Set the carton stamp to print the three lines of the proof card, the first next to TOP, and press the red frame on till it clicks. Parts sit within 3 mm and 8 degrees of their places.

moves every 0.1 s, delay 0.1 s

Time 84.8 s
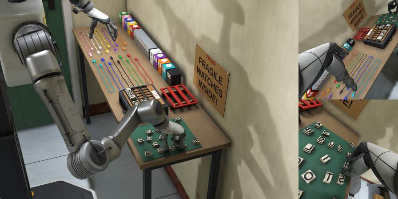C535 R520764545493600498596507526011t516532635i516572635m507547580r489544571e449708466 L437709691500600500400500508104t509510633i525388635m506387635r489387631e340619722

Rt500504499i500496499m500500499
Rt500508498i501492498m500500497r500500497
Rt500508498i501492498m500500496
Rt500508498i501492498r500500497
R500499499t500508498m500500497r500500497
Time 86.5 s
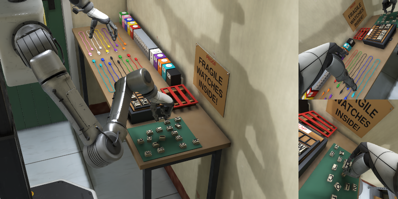C535 R508744573494600498596506528009t516534634i516570635m507548568r489547560e459713482 L437709691500600500400500508104t509510633i525388635m506387635r489387631e340619722

R477492550500497501500t500508498
R477494550t500508498
R477496550501498501500t500508498
R477496550501498500500t500508498
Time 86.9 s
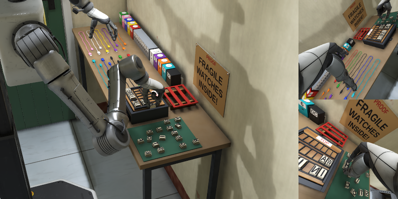C535 R499742594493600497595507531009t516534634i516570635m507549568r489547560e463717501 L437709691500600500400500508104t509510633i525388635m506387635r489387631e340619722

R477497550500498500500t500508498e504503549
R477499550500498500500t500508498e502501549
R479501546t500508498e499500545
R482501539501499500500t500508498
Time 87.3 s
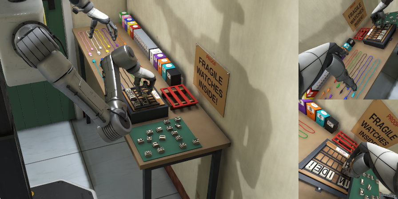C535 R489741615493600497594507534009t516534634i516570635m507549568r489547560e464719522 L437709691500600500400500508104t509510633i525388635m506387635r489387631e340619722

R487501527t499508498
R493501512t499508498e503496512
R497501502t499508498e507495502
R500500498t499508498
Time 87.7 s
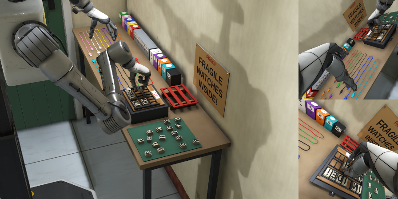C535 R485742625493600497594507534009t516534634i516570635m507549568r489547560e463719533 L437709691500600500400500508104t509510633i525388635m506387635r489387631e340619722

Rt499508498
Rt499508498
Rt499508498
R499503499t499508498
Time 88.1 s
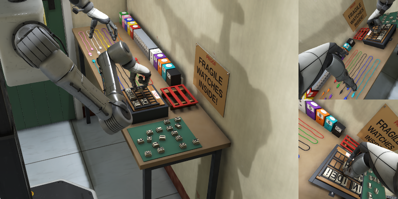C535 R485742625493600498594507534009t516534634i516570635m507549568r489547560e464718533 L437709691500600500400500508104t509510633i525388635m506387635r489387631e340619722

R499510498500499500500t499508498
R498514497t499508498
R499513497500499500500t499507498
R499508498t499507498
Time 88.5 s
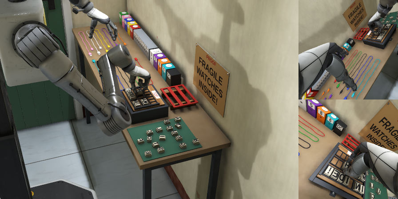C535 R485747625493600497593507535009t516534634i516570635m507549568r489547560e463719532 L437709691500600500400500508104t509510633i525388635m506387635r489387631e340619722

R500504499t499508498
R499501499t499508498
Rt499508498
Rt499508498
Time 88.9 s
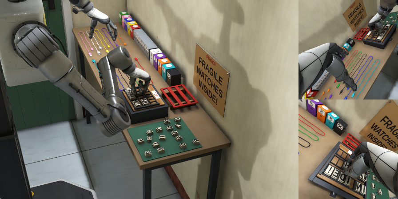C535 R485748625494600498593507535009t516533634i516570635m507549568r489547560e463719531 L437709691500600500400500508104t509510633i525388635m506387635r489387631e340619722

Rt500504499i501496499
Rt500501500i500501500
R500501499t500499500
Ri500501500
Rt500499500i500502500
Rt500498500
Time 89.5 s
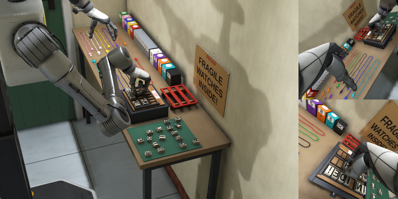C535 R485748625493600498593507535011t516532634i516570634m507549568r489547560e463719531 L437709691500600500400500508104t509510633i525388635m506387635r489387631e340619722

Rt500497500i500505501
hold
Rt500497500i500506501
Rt499496500i499507501
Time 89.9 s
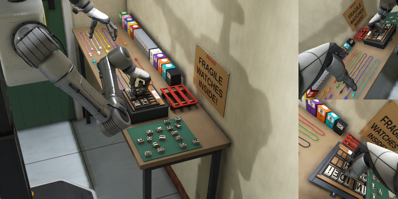C535 R485748625493600498593507535011t515532634i517570634m507549568r489547560e463719531 L437709691500600500400500508104t509510633i525388635m506387635r489387631e340619722

R500500499
Rt499496501i499508502
R500495498
R501487497t499496501i499509502
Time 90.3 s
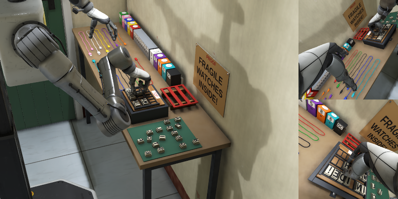C535 R485748625493600498593507535012t515531633i517570634m507549568r489547560e463719531 L437709691500600500400500508104t509510633i525388635m506387635r489387631e340619722

R504477488i499508501
R507469474i500500499m500499503r500499502e512492484
R511472459i500496499m500499506r500497506e512493470
R514483449t500501500i500495500m500500506r500497507e508495458
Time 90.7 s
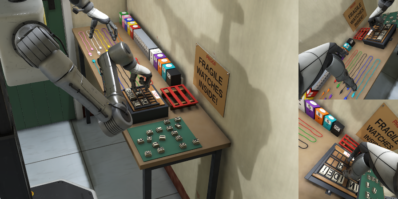C535 R486742622493600498593507535020t515527634i516579636m507549568r489547560e465718528 L437709691500600500400500508104t509510633i525388635m506387635r489387631e340619722

R516495444m500500507r500498507
R516504444m500500502r500499505
R515509445499499500500m500500502
R515512445m500500502r500500502e491491442
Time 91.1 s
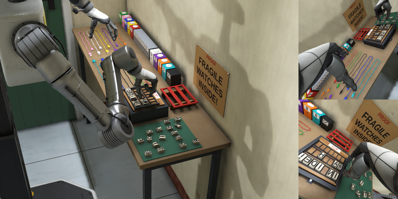C535 R493737599493600498593507536017t515528634i516574636m507547576r489543569e466717508 L437709691500600500400500508104t509510633i525388635m506387635r489387631e340619722

R515514446e488489442
R515517446m499500502e485487444
R515519446m499500502e482486447
R515520447m500500502e480484450
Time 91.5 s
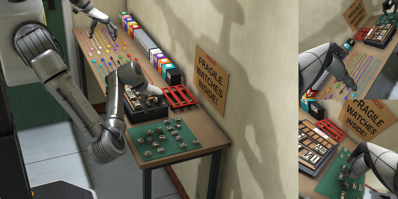C535 R499742577493600497593507536017t515528634i516574636m507547578r489543571e461713484 L437709691500600500400500508104t509510633i525388635m506387635r489387631e340619722

R515521448m500500502e479482453
R515522448e479481457
R513521452e481482464
R511519460500499499500e484485472
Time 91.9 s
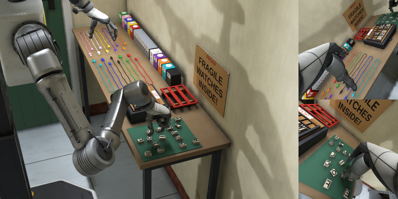C535 R506751555493600497593508536016t515528634i516574636m507547580r489543571e453705465 L437709691500600500400500508104t509510633i525388635m506387635r489387631e340619722

R507514472
R504508486
R501503496
hold
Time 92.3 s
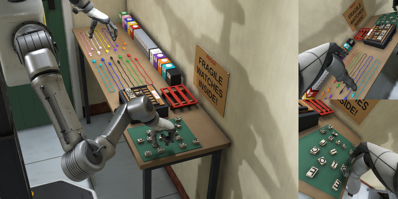C535 R509757543494600497592507537016t515528634i516574636m507547580r489543571e448701456 L437709691500600500400500508104t509510633i525388635m506387635r489387631e340619722

hold
hold
R498505499501502500500
R497510499501503500500
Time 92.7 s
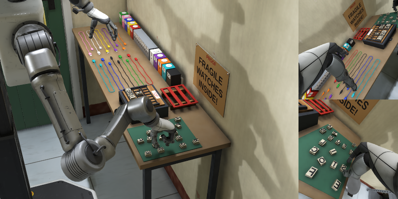C535 R510758543494600497593507537016t515528634i516574636m507547580r489543571e447701456 L437709691500600500400500508104t509510633i525388635m506387635r489387631e340619722

R497514499
R498514499
R499509499
hold
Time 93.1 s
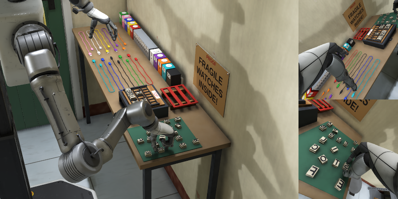C535 R509763543493600498593507535016t515528634i516574636m507547580r489543571e445704458 L437709691500600500400500508104t509510633i525388635m506387635r489387631e340619722

hold
Rt501504500i501495500
Rt501506500i501494500
Ri501493500
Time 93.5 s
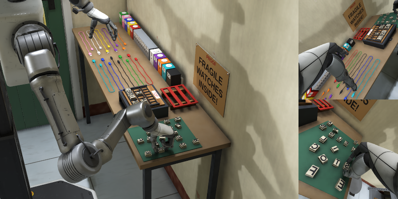C535 R509763543494600498594506535013t515530634i516572636m507547580r489543571e445704458 L437709691500600500400500508104t509510633i525388635m506387635r489387631e340619722

Rt500502500i500496500
R499501499t500504498i500494498m500500499
Rt501509497i501490497m500500497r500500497
Rt500509497m500500496
R499499499t500510498r500500497
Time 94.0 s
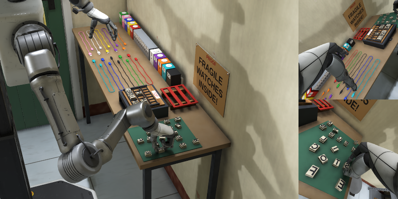C535 R509764543494600498594506535010t515532634i516568635m507547578r489543570e445704458 L437709691500600500400500508104t509510633i525388635m506387635r489387631e340619722

R499498499t500509498m500500497r500500497
R500497499t500509498m500500497r500500497
R500492500t500509498m500500497r500500497
R499483501t500509498m500500497r500501497
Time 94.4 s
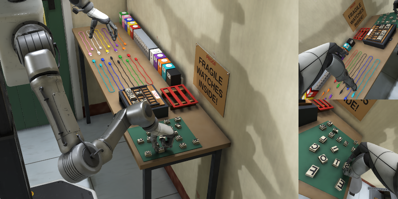C535 R509763543494600498594507535009t516532634i516568635m507547574r489543566e445704458 L437709691500600500400500508104t509510633i525388635m506387635r489387631e340619722

R494475512
R487471529t500509498m500500497r500501497
R481472542t500509498m500500497e520514528
R479475547t500509498m500500497r500501498e521517536
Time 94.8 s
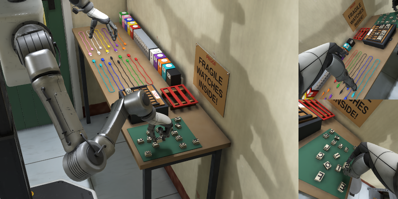C535 R506753551494600498594506535010t515532634i516568635m507547571r489545562e448704460 L437709690500600500400500508104t509510633i525388635m506387635r489387631e340619722

R478480548t500509498m500501498e519520541
R478484548t500509498m500501498r500502499e516520546
R478487548t500509498e515520549
R478488548t500509498e513518551
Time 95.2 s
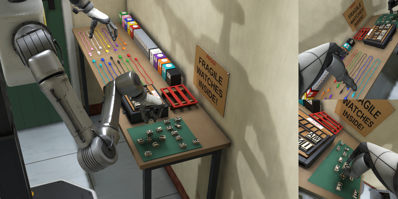C535 R497745571494600498594506535010t515532634i516568635m507548568r489546560e455712476 L437709691500600500400500508104t509510633i525388635m506387635r489387631e340619722

R478490548t500509498e511516553
R478492549t500509498e509513554
R478494549t500509498e506511555
R478495549t500509498e504509555
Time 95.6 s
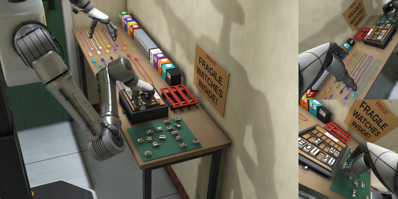C535 R488742591494600498594507535010t515532634i516568635m507548567r489547560e460719497 L437709691500600500400500508104t509510633i525388635m506387635r489387631e340619722

R480497545t500509498e501507550
R482500538t500509498e499505542
R487502525t500509498e498502528
R493502512t500509498
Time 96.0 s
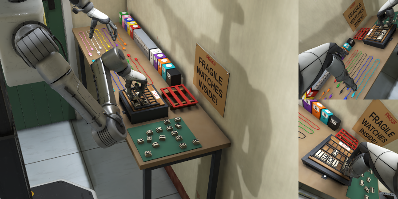C535 R480741609494600497594507535010t515532635i516568635m507548567r489547560e460722517 L437709691500600500400500508104t509510633i525388635m506387635r489387631e340619722

R498501502t500509497
Rt500509497
Rt500509498
R500500499500500500500t500509498
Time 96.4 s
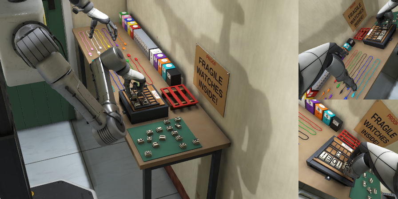C535 R480742611494600498594507535010t516532634i516568635m507548567r489547560e460722521 L437709691500600500400500508104t509510633i525388635m506387635r489387631e340619722

Rt500509498
R500503499t500509498
R500509498500500501500t500509498
R499513498t500509498
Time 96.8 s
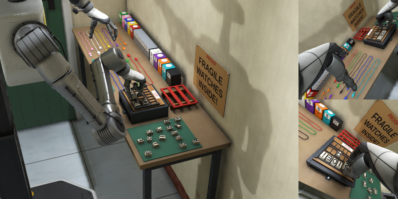C535 R480743611494600497594507535010t516532634i516568635m507548567r489547560e459722521 L437709691500600500400500508104t509510633i525388635m506387635r489387631e340619722

R499513498t500509498
R499509499t499509498
Rt499509498
Rt499509497
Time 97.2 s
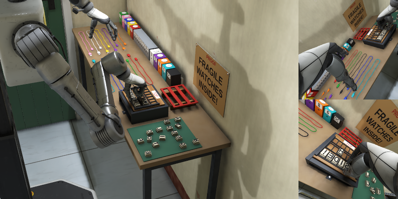C535 R480748611493600497593508535010t515532635i516568635m507548567r489547560e458723519 L437709691500600500400500508104t509510633i525388635m506387635r489387631e340619722

Rt499509497
Rt499509497
Rt500505499i501496499
R500501499t500500501i500500501
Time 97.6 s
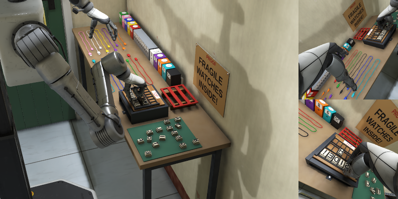C535 R480748611493600497593507535010t515532634i516568635m507548567r489547560e458723519 L437709691500600500400500508104t509510633i525388635m506387635r489387631e340619722

Ri500501500
Rt500499500
Ri500502499
Rt500499499i500503500
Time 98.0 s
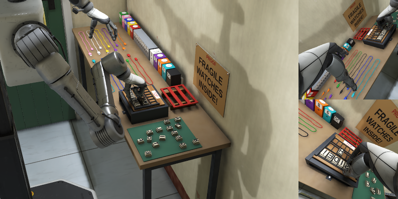C535 R480748611493600497593507535012t515530635i517568635m507548567r489547560e458723519 L437709691500600500400500508104t509510633i525388635m506387635r489387631e340619722

Rt500499499i500504500
Ri500505501
Ri499505501
R500500499i499506501
hold
